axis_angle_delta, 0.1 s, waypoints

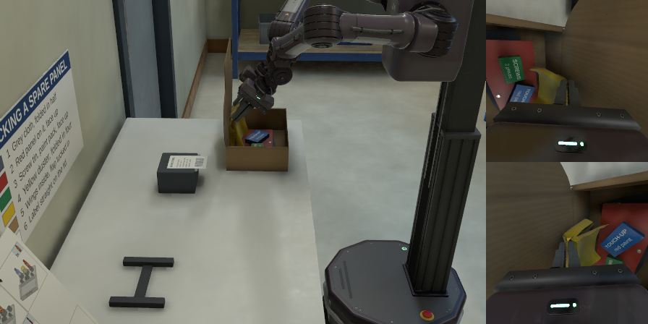R 594 -77 946, 64 7 -77, -77 0 -64, 5. L 592 22 945, 64 -7 -77, 77 0 64, 3. Base. Camera 514 1660 1714, 3 -87 -50, -100 -3 0

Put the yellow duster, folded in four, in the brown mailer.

right position: -3.1 0.0 -3.5; rotation: -0.02 1.00 0.01 9.3; gripper: 0.0
left position: -3.1 0.0 -3.4; rotation: -0.01 1.00 -0.01 9.3; gripper: 0.0
base: 0.0 0.0 0.0
